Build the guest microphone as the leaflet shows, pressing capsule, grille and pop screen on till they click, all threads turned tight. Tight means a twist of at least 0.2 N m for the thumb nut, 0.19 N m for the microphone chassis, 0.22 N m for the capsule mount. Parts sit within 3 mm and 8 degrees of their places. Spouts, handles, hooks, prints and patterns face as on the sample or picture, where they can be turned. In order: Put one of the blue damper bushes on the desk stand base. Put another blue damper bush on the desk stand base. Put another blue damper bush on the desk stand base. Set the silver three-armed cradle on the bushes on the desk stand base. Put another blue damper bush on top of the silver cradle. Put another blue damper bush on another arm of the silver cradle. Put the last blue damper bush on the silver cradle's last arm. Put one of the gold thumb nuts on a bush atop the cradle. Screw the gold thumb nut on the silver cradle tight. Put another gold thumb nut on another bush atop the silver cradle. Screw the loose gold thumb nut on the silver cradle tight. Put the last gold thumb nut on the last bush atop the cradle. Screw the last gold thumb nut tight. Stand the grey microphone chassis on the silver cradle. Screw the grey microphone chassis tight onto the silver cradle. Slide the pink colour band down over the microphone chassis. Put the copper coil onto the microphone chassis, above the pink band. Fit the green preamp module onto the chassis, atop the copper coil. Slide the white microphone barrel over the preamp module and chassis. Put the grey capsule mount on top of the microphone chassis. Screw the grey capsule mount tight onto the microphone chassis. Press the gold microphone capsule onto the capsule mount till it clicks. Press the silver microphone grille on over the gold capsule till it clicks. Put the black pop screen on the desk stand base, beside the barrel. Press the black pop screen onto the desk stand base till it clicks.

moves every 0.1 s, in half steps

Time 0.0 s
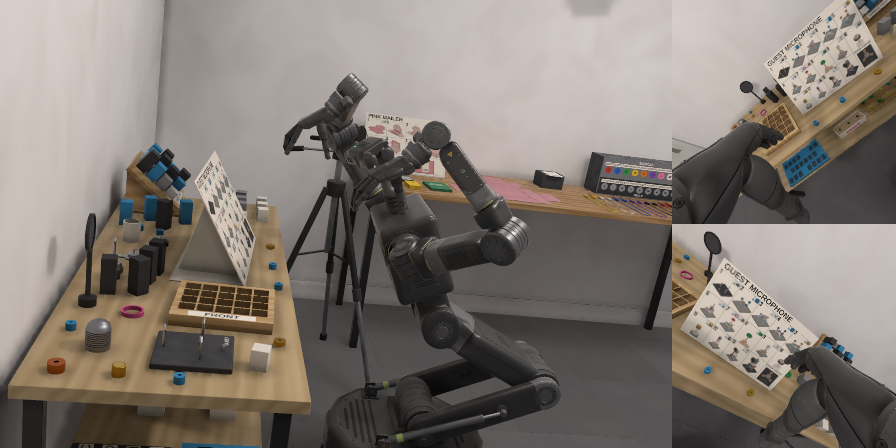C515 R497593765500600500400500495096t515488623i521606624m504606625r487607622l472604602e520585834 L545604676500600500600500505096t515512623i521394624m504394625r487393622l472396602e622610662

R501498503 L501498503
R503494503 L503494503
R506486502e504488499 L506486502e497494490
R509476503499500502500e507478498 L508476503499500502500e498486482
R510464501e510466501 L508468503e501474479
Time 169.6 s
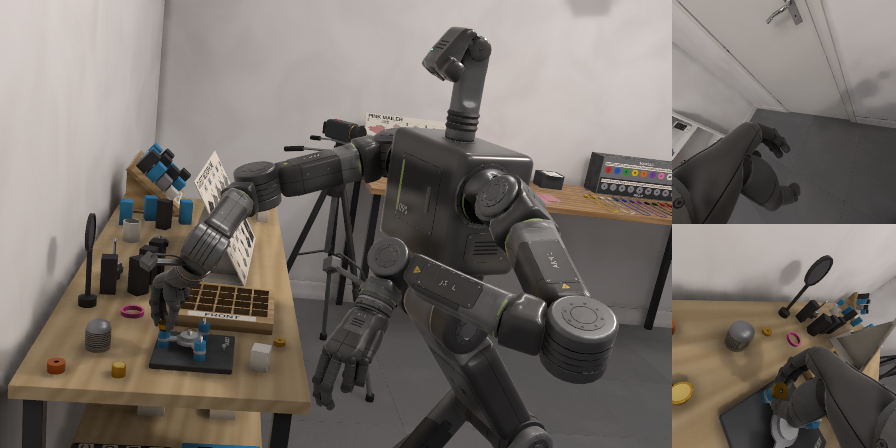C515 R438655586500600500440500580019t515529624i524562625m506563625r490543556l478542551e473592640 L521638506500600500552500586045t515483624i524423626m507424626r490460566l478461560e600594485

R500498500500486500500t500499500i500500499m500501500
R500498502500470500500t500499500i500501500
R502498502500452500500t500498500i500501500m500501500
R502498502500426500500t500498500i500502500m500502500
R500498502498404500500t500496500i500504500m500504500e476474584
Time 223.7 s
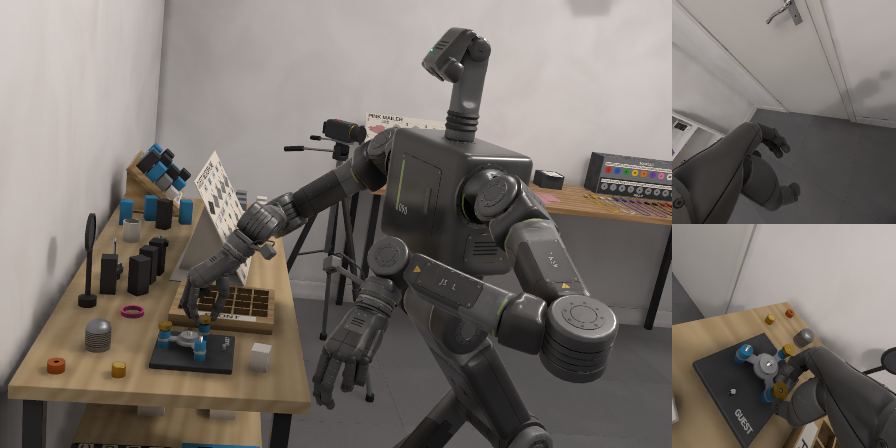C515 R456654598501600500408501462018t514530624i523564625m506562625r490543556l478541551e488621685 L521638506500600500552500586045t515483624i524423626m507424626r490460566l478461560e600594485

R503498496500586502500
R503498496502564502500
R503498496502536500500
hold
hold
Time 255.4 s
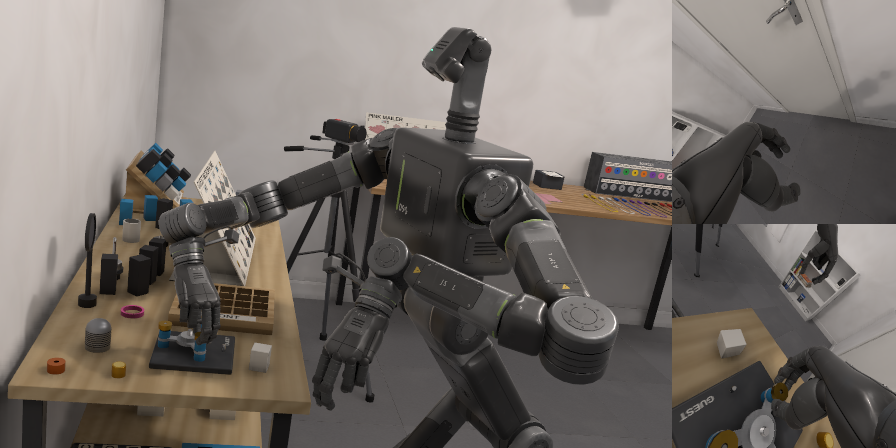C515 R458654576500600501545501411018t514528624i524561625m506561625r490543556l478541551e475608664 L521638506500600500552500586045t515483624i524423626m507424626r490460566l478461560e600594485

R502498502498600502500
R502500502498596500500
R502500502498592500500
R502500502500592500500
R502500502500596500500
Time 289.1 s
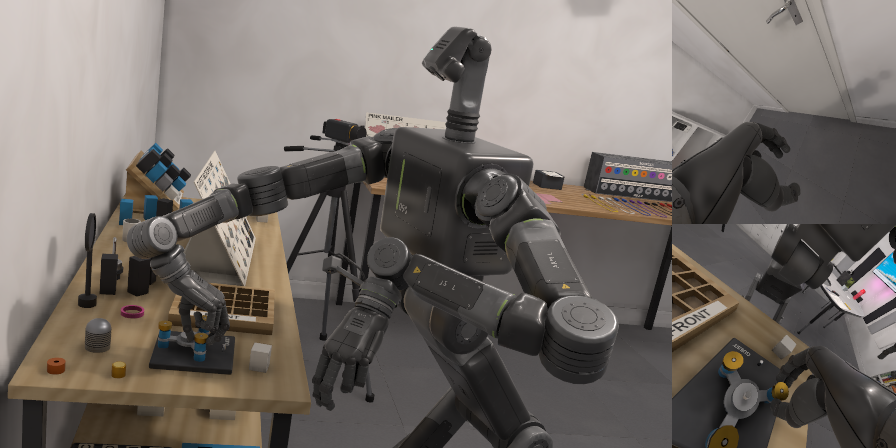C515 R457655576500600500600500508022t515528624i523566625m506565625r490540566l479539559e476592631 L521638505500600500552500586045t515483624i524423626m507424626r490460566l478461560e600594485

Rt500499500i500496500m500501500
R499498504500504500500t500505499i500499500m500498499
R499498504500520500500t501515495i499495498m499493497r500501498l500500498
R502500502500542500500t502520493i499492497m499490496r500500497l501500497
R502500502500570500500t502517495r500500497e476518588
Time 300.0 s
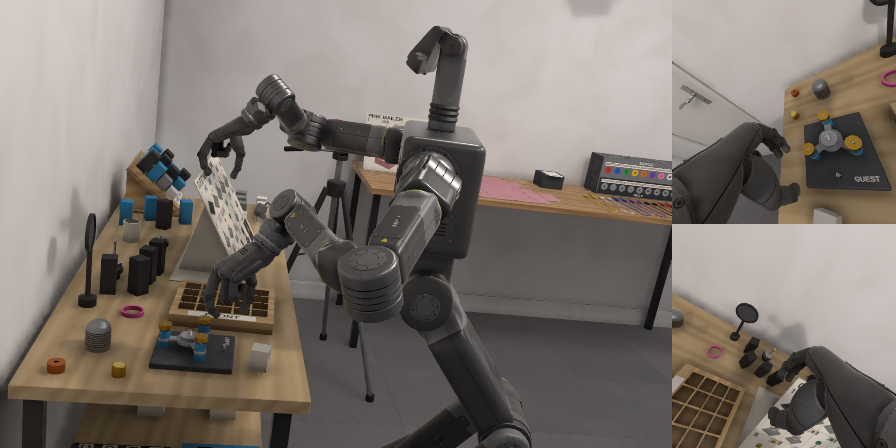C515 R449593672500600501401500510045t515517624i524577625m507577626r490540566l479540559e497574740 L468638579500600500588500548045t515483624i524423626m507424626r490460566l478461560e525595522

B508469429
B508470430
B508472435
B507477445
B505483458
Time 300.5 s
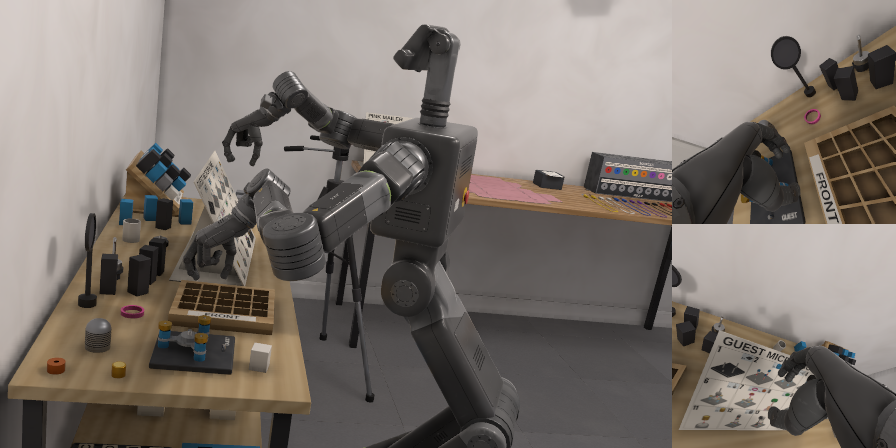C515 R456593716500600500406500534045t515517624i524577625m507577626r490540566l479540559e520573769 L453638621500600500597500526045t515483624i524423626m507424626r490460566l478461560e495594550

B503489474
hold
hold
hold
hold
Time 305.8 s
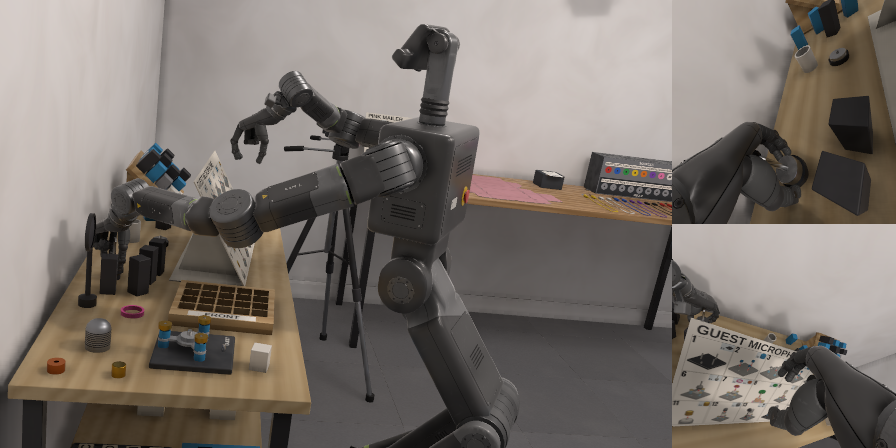C515 R459593723500600500407500538045t515517624i524577625m507577626r490540566l479540559e525573774 L387660675500600500565500424042t515486625i524429625m506429625r490459566l478461560e466604614

Lt500489500i500503500m500499500
Lt500500499m500501500
Lt501494499i499505499m500504499r500500498l501499498
Lt502487497i499509497m500509497r500500497
Lt502482496i499510497m500509497r500500497l501500497
Lt502480495i499511497m500510497r500500497l501500497
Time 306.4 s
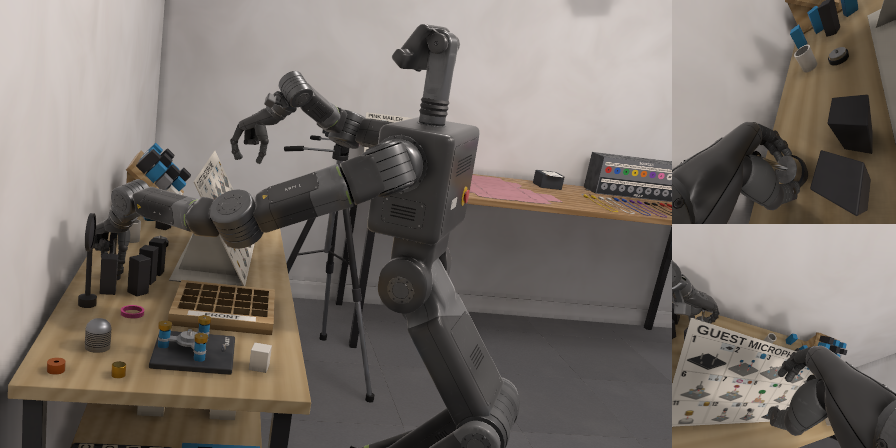C515 R459593723500600500407500538045t515517624i524577625m507577626r490540566l479540559e525573774 L387661675500600500565500424034t515481624i524432625m506431625r490459564l479461557e466605614

L503496500t501480496i499511498r500500497
Lr500500497l500500498
Lr500500497l500500498
L503494500
L503476500500498500500r500499497l500499498
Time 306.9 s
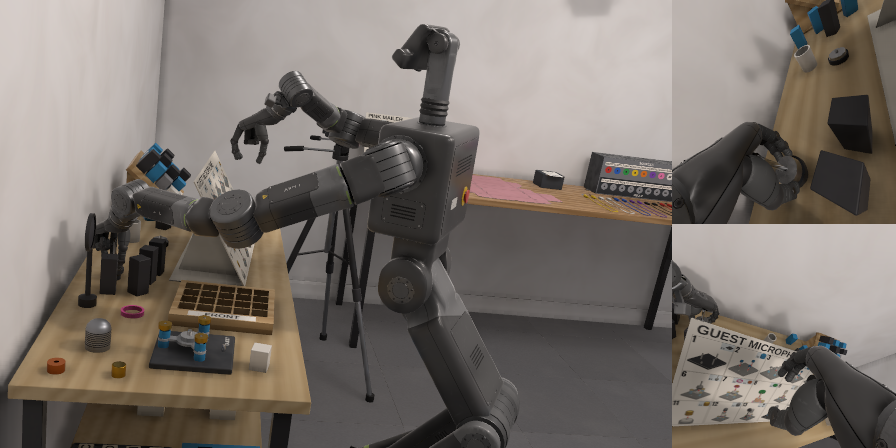C515 R459593723500600500407500538045t515517624i524577625m507577626r490540566l479540559e525573774 L387660675500600500565500424033t515481624i524433625m506432625r490460560l479461554e466605614

L503454497501496502500
L508422491501494502500e491476463
L517402483500492500500r500499498l500499499e491470451
L530394468500490500500e496470434
L544402452500490500500
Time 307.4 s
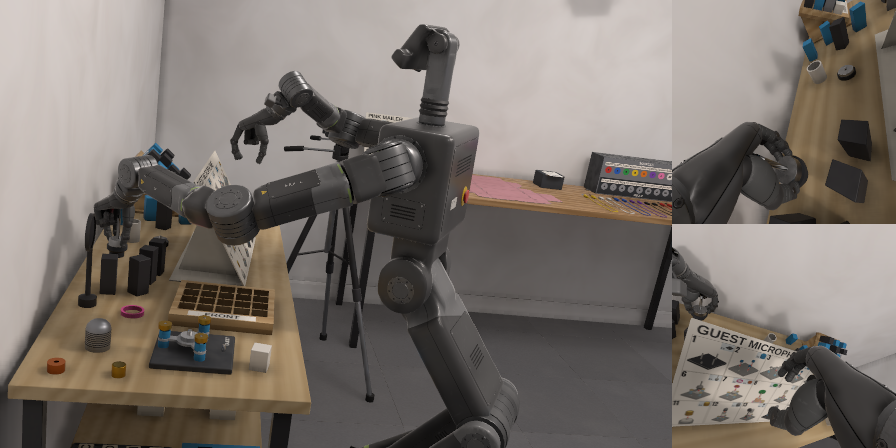C515 R459593723500600500407500538045t515517624i524577625m507577626r490540566l479540559e525573774 L390642672500600500569500428033t515481624i524433626m507432625r490458556l478459552e465600603

L555418438500490500500r499499499l500499499
L565434427499492498500
L571450419500492497500
L573458415500492497500
L575466414499492498500
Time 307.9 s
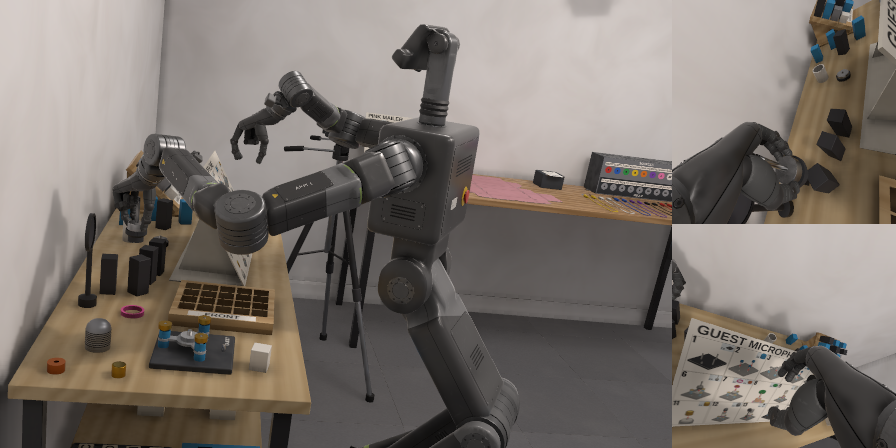C515 R459593723500600500407500538045t515517624i524577625m507577626r490540566l479540559e525573774 L406626653500600500575501434033t515481624i524433626m507432625r489457556l478458551e473595578

L573468418499492498500
L561472433500492497500
L548478448502494499500
L527488473
L511494491
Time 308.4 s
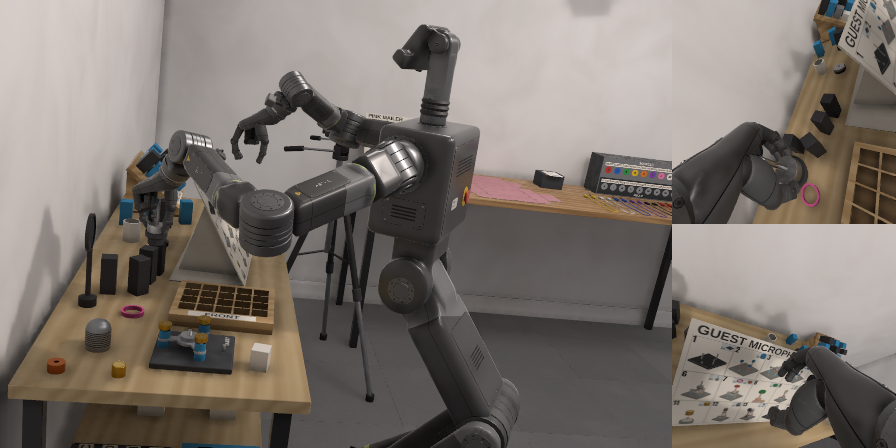C515 R459593723500600500407500538045t515517624i524577625m507577626r490540566l479540559e525573774 L420621637499600501579501438033t515481624i524433626m507432625r489457556l478458551e484589560

L501496502499500498500
hold
hold
B500500501
B500500510
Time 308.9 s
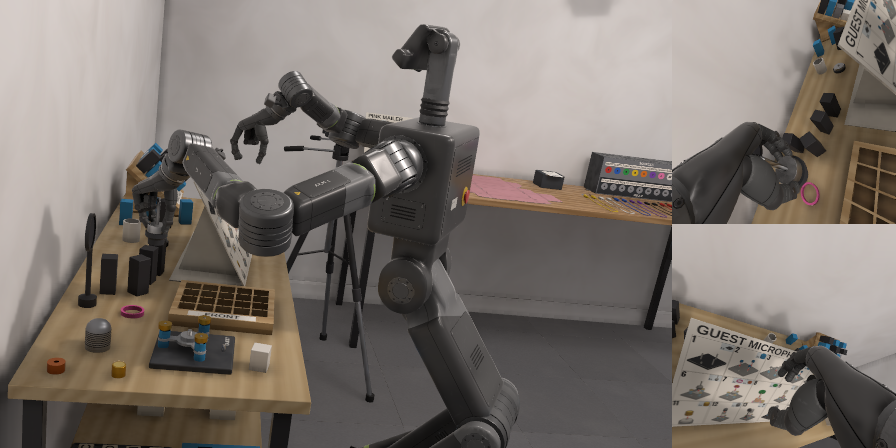C515 R459593723500600500407500538045t515517624i524577625m507577626r490540566l479540559e525574774 L419621637500600500579500438033t515481624i524433626m507432625r489457556l478458551e484589560

L503496500t503480496 B500500527
B500500545
B501500558
B501501563
B500501562
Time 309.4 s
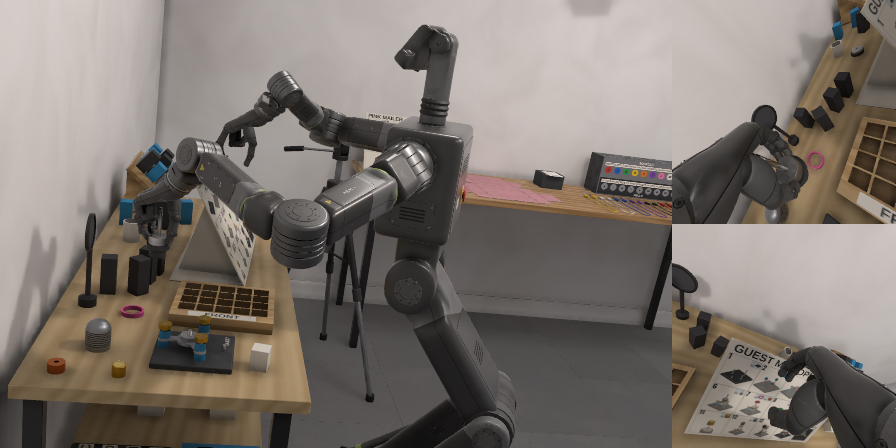C515 R452593708500600500403500525045t515517624i524577625m507577626r490540566l479540559e508573766 L425621617500600500586500450033t516481624i524433626m506432625r489457556l478458551e502589548

B500500553
B500500538
B500500520
hold
hold
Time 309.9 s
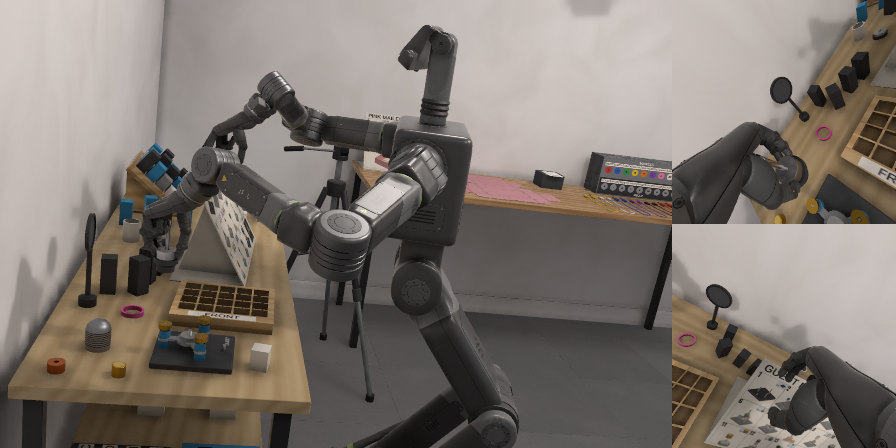C515 R447593691500600501401500511045t515517624i524577625m507577626r490540566l479540559e496573758 L433621598500600500593500462033t516481624i524433626m506432625r489457556l478458551e516589542

hold
hold
Lt501480496i498511497
hold
hold
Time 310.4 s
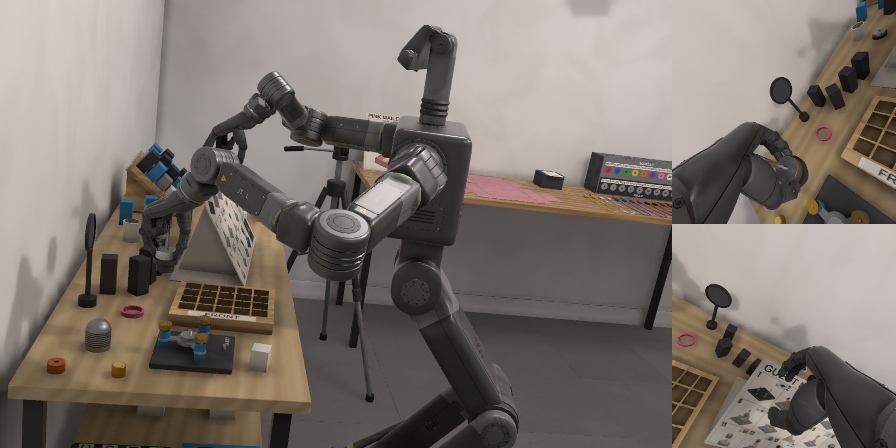C515 R447593691500600500401500511045t515517624i524577625m507577626r490540566l479540559e497573759 L433621598500600500593500462033t516481624i524433626m506432625r489457556l478458551e516589542

L513508495500514500500
L527522486498530501500
L547542472498548501500
L560554466500560500500
L564562462502566499500
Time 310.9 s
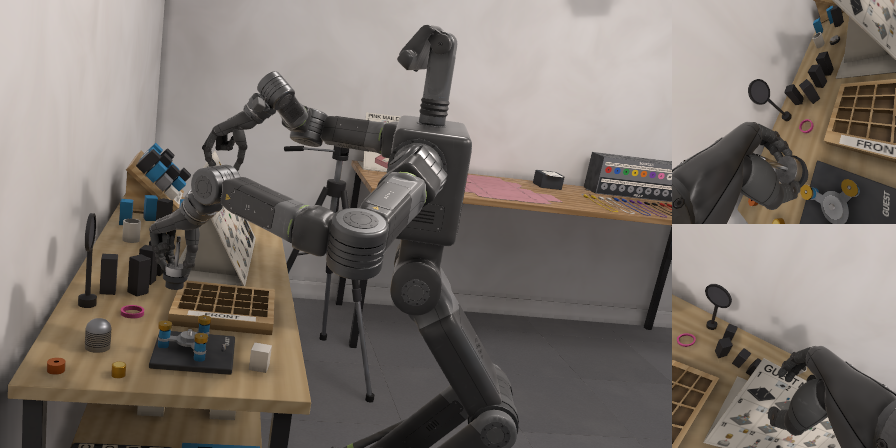C515 R447593691500600500401500511045t515517624i524577625m507577626r490540566l479540559e497573758 L441629593500600499577499436033t516481624i524433626m506432625r489457556l478458551e525585537

L559560464502566499500
L542550476501556502500
L525540487501542502500
L512528497500524500500
L504518500
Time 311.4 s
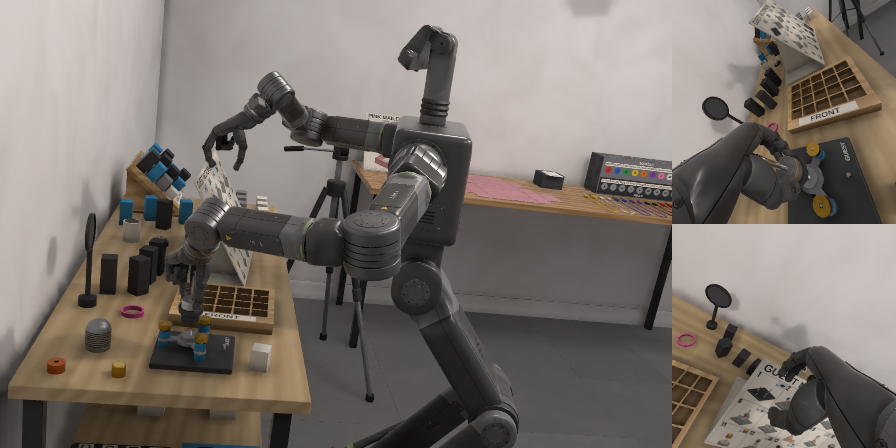C515 R447593691500600500401500511045t515517624i524577625m507577626r490540566l479540559e497574759 L450642587500600501543501410033t516481624i524433626m506432625r489457556l478458551e529585535

L503508501
Lt500480495
hold
hold
hold
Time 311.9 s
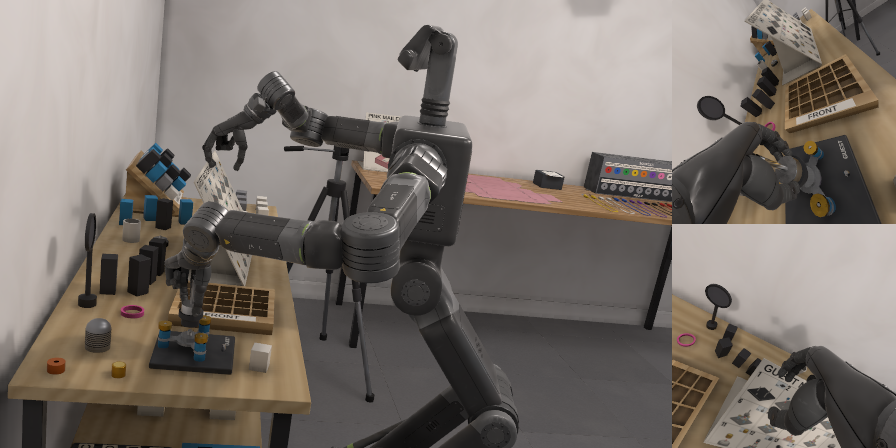C515 R447593691500600500401500511045t515517624i524577625m507577626r490540566l479540559e497574759 L450643587500600500543500410033t515481624i524433626m506432625r489457556l478458551e528586535

hold
L502494504
hold
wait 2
L503508501
L503518503
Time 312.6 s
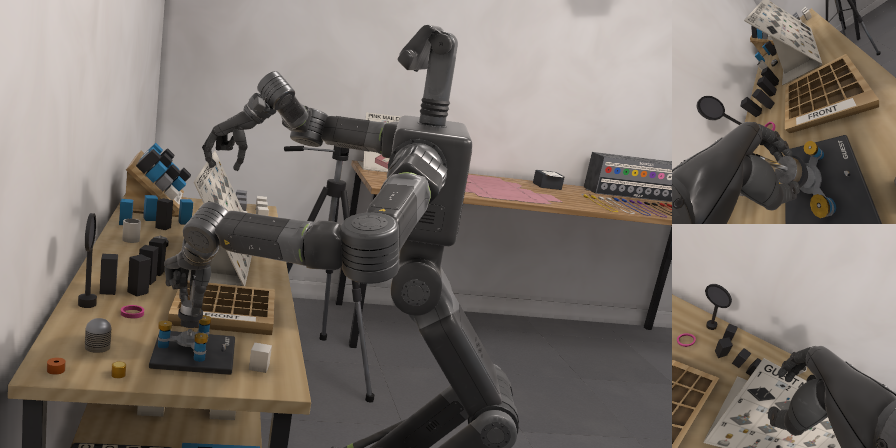C515 R447593691500600500401500511045t515517624i524577625m507577626r490540566l479540559e497574759 L450645587500600500543500410033t515481624i524433626m506432625r489457556l478458551e528586535

L503522503
L503516501
L503508501
hold
Lt503480496
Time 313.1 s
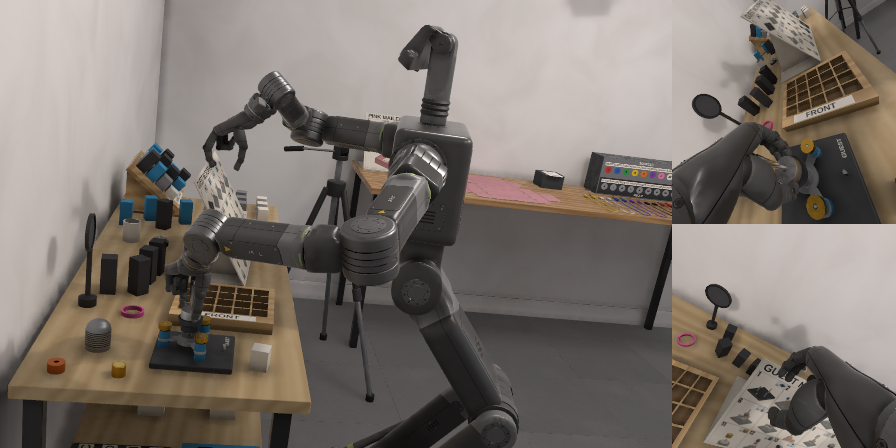C515 R448593691500600500401500511045t515517624i524577625m507577626r490540566l479540559e497573759 L450647587500600500543500410033t514481624i524433625m506432625r489457556l478458551e528587536

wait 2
L503502501
L503500501
hold
L502500504
L501500502
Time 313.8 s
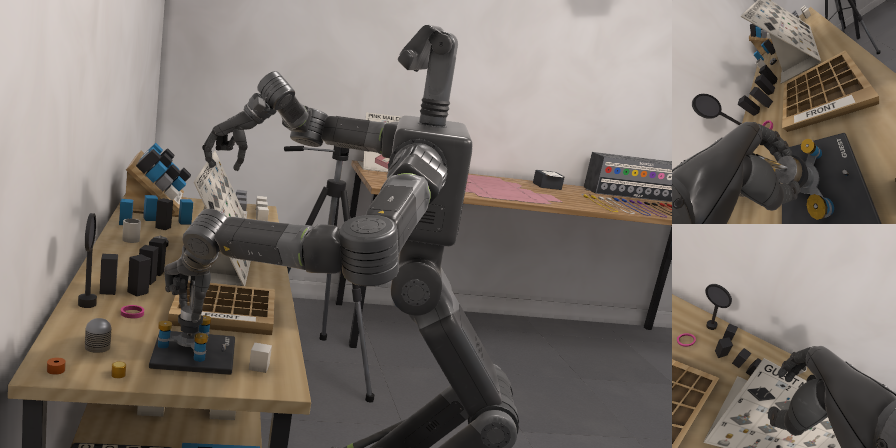C515 R447593691500600500401500511045t515517624i524577625m507577626r490540566l479540559e496574758 L450647587500600500543500410033t515481624i524433625m506432625r489457556l478458551e528587536

hold
L502500499
L504500498
L506500498
L506500500
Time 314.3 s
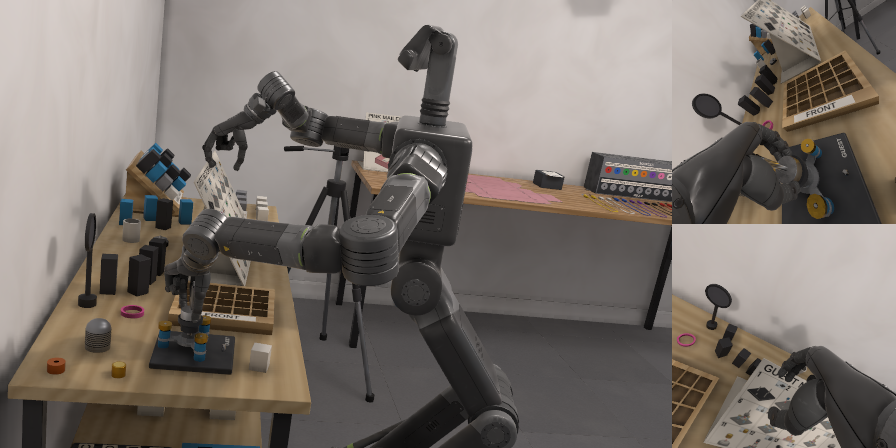C515 R447593691500600500401500511045t515517624i524577625m507577626r490540566l479540559e497574759 L450647587500600500543500410033t515481624i524433625m506432625r489457556l478458551e528587536

L507500501
L504496505
L502494506
L500494506
L498496505
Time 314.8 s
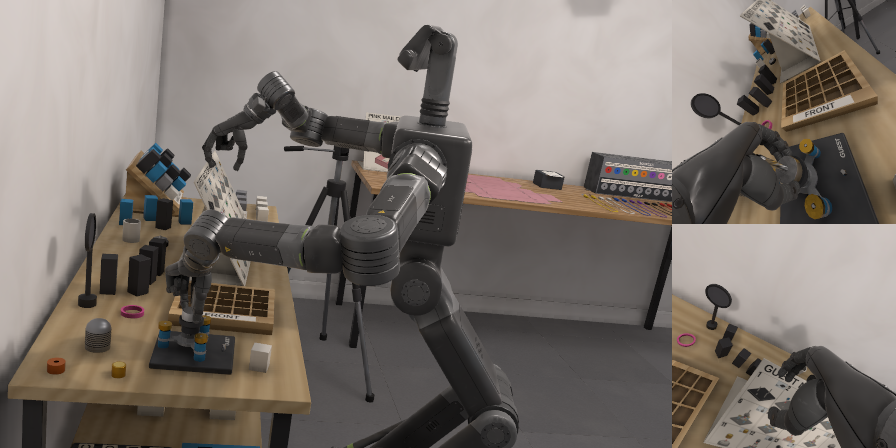C515 R447593691500600500401500511045t515517624i524577625m507577626r490540566l479540559e497574759 L450647587500600500543500410033t515481624i524433625m506432625r489457556l478458551e528587536

hold
L500500500
L502502499
hold
hold
